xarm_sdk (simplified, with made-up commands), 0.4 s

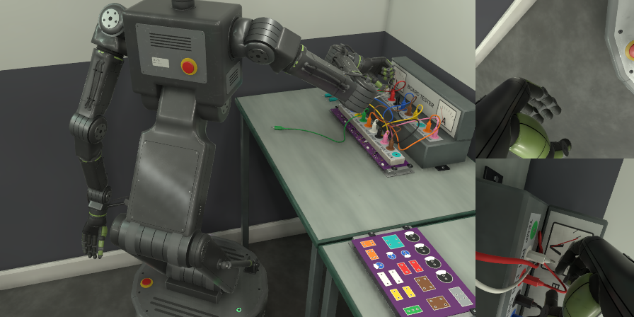R 470 -551 933, -27 -84 -46, 95 -32 2, 12, tips 17 28 107, 17 66 108, 7 43 76, -10 40 66, -22 39 60. L -161 303 439, -69 -32 -65, -40 -59 71, 36, tips 15 -21 124, 21 -72 126, 4 -73 125, -12 -73 122, -27 -75 109. Base. Camera -1161 -594 1668, 78 29 -55, 35 -94 -1
right.set_servo_cartesian([470.3, -550.6, 932.7, 177.3, 62.4, 69.1])
right.set_gripper_position(107)
right.move_thumb(17.4, 27.6, 106.5)
right.move_index(17.3, 66.2, 107.6)
right.move_middle(6.8, 43.2, 76.1)
right.move_ring(-9.7, 40.3, 65.7)
right.move_little(-21.7, 38.9, 59.5)
left.set_servo_cartesian([-161.3, 303.3, 439.0, 132.8, 15.9, -50.8])
left.set_gripper_position(319)
left.move_thumb(15.3, -21.3, 124.5)
left.move_index(21.0, -72.3, 125.6)
left.move_middle(4.1, -72.5, 125.2)
left.move_ring(-12.4, -73.0, 121.7)
left.move_little(-27.2, -75.4, 109.2)
base.move(0.0, 0.0, 0.0)

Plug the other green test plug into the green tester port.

right.set_servo_cartesian([443.3, -491.3, 949.1, 182.9, 49.7, 77.5])
right.set_gripper_position(108)
right.move_thumb(17.1, 27.1, 106.7)
right.move_index(17.0, 66.6, 107.5)
right.move_middle(6.7, 43.2, 75.1)
right.move_ring(-9.7, 41.1, 66.1)
right.move_little(-21.6, 38.9, 59.5)
left.set_servo_cartesian([-161.1, 303.4, 438.8, 132.8, 15.9, -50.8])
left.set_gripper_position(324)
left.move_thumb(15.4, -21.1, 124.5)
left.move_index(21.0, -72.4, 125.7)
left.move_middle(4.1, -73.2, 125.2)
left.move_ring(-12.5, -72.9, 121.7)
left.move_little(-27.2, -76.0, 109.5)
